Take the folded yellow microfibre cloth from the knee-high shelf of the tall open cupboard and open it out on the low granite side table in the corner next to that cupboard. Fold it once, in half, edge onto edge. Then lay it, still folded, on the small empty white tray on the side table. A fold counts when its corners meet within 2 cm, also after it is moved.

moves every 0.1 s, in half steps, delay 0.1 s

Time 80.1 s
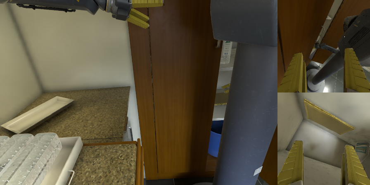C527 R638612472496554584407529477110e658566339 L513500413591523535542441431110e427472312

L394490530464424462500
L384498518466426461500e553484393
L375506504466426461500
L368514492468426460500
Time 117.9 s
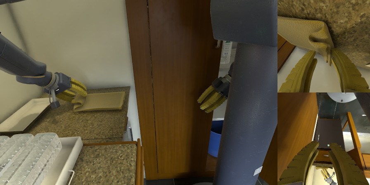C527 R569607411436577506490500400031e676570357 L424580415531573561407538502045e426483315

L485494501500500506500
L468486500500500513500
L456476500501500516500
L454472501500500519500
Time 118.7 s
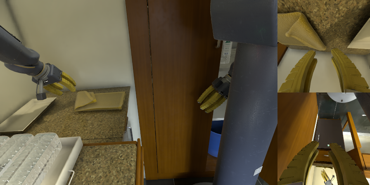C527 R569607411436577506490500400031e676570357 L410569416513578561401515502046e427474312

L487476498498506513500
L495484497497514510500
L502488493495524510500
L504484492491530511500
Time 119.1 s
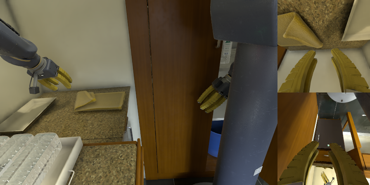C527 R569607411436577506490500400031e676570357 L409565415512580558401507511046e427472311

L503480490490534514500
L503482490490536514500
L503482490490538514500
L504480492490536514500
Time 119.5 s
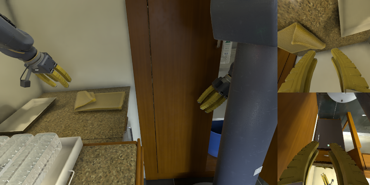C527 R569607411436577506490500400031e676570357 L409561413517586549407499536046e427472312

L503482490490536514500
L503482490490536514500
L503482490490536514500
L503480490490536514500
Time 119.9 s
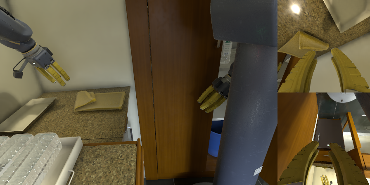C527 R569607411436577506490500400031e676570357 L410557411520590538419493558046e426473313

L503480490488536515500
L504480492490536514500
L503482490490536514500
L502482489490538514500
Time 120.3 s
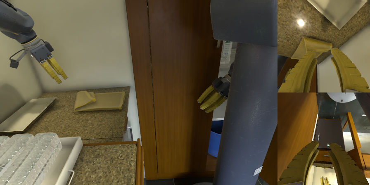C527 R569607411436577506490500400031e676570357 L411553409518595526438491578046e426474315

L501480491490536514500
L504480492490536514500
L503480490491536516500
L501482491489536516500
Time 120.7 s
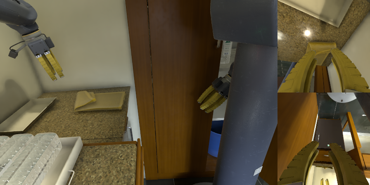C527 R569607411436577506490500400031e676570357 L411549407513598515461491592046e425476316

L501482491488536515500
L502482493490536514500
L501480491490536514500
L503482490490534514500
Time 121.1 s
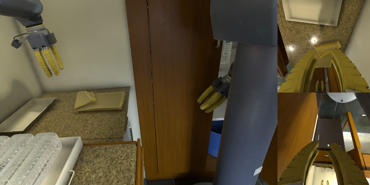C527 R569607411436577506490500400031e676570357 L411545405505600505487496599046e425477318

L502486493491526510500
L503490495494520506500
hold
L499498498499504503500
